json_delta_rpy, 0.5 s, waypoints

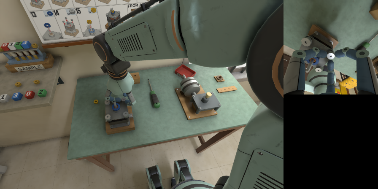R 362 209 120, 0 -1 -100, 8 -100 0, 24, tips 0 -19 132, 18 10 133, -18 10 133. Base. Camera 54 196 571, 57 -12 -81, -20 -98 0

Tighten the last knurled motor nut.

{"arm": {"position": {"x": -0.5, "y": 0.7, "z": -6.2}, "grip": 0.09, "thumb": {"thumb_x": 0.0, "thumb_y": 5.0, "thumb_z": 1.0}, "index": {"index_x": -5.0, "index_y": -2.0, "index_z": 0.0}, "middle": {"middle_x": 5.0, "middle_y": -3.0, "middle_z": 0.0}}}
